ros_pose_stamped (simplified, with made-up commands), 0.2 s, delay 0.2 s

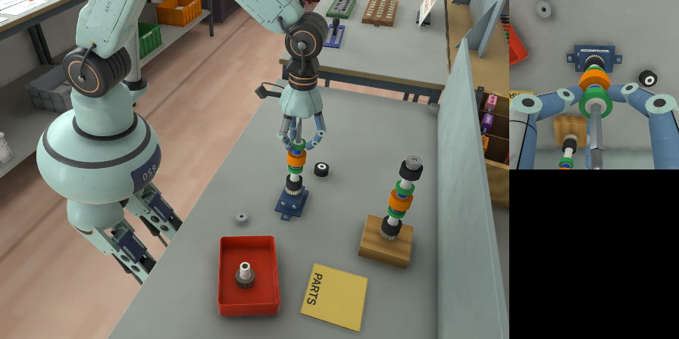R 475 15 199, 0 0 -100, 48 88 0, 33, tips 0 -22 147, 21 13 147, -23 13 147. Base. Camera 621 -718 745, -25 72 -65, 94 33 1
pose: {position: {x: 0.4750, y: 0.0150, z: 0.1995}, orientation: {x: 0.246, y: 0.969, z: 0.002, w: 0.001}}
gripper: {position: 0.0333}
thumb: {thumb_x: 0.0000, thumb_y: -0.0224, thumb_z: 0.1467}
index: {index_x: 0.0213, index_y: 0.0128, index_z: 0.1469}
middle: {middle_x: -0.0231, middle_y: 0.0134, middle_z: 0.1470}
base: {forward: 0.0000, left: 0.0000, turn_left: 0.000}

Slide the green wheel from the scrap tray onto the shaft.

pose: {position: {x: 0.4750, y: 0.0150, z: 0.1958}, orientation: {x: 0.246, y: 0.969, z: 0.002, w: 0.002}}
gripper: {position: 0.0384}
thumb: {thumb_x: 0.0000, thumb_y: -0.0256, thumb_z: 0.1467}
index: {index_x: 0.0247, index_y: 0.0147, index_z: 0.1472}
middle: {middle_x: -0.0263, middle_y: 0.0156, middle_z: 0.1471}
